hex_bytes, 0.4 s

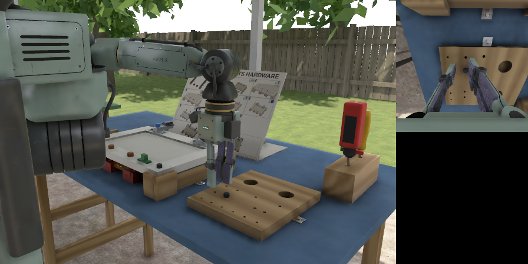R 44 292 711, -1 100 0, 70 1 71, 27. Base. Camera 360, 0 26 97, 100 0 0

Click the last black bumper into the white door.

740851914800800800C63800800800
